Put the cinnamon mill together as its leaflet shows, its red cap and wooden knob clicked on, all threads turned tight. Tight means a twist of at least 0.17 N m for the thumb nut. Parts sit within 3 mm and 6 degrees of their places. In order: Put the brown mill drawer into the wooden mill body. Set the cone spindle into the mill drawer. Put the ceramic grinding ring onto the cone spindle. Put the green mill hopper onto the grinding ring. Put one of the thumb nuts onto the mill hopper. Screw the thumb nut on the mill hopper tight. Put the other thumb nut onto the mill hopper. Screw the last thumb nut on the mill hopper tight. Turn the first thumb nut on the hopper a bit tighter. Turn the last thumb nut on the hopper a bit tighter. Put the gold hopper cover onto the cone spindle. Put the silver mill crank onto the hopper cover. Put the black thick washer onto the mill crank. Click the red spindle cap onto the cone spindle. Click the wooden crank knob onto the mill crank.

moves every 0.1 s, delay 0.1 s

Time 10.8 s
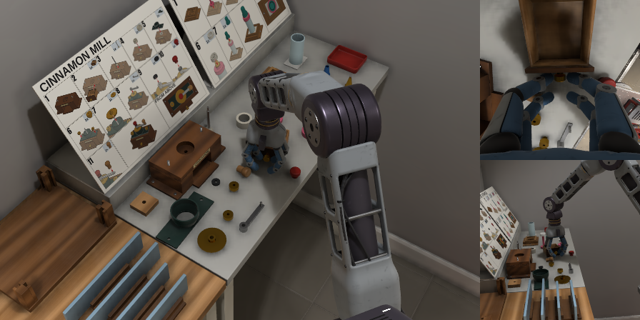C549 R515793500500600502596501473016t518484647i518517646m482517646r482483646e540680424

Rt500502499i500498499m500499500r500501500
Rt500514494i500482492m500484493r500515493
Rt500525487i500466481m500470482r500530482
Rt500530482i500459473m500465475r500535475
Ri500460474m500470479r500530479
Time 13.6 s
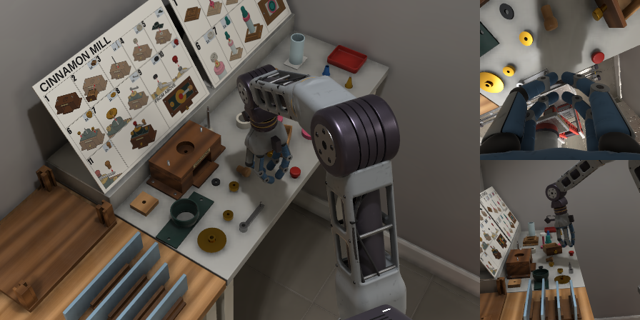C549 R517776478512599492585494553004t518490646i518510646m482510647r482490647e542670406

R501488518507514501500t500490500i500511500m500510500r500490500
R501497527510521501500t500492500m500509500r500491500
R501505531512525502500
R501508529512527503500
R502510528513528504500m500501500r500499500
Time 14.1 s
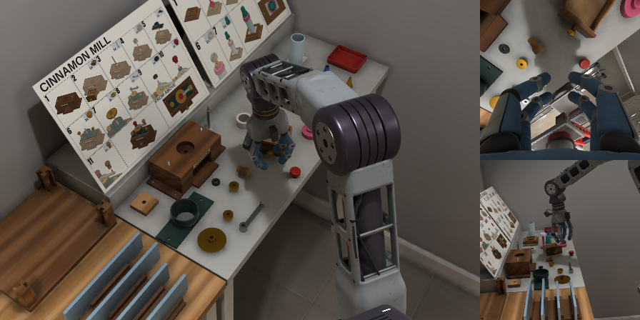C549 R517772486510599500594491532026t518478646i518521646m482521647r482479647e542670407

R501512527512527505500
R501514525511524505500
R501515523509520505500
R500516516507513504500
R500515509504507502500
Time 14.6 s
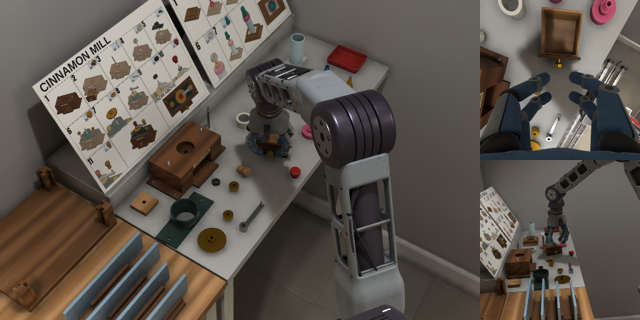C549 R518779502506598517598497481029t518477646i518522646m482523647r482477647e542673413

R500510503502503501500
hold
R500501499500500500500
R500500500
R500500500
R500501500
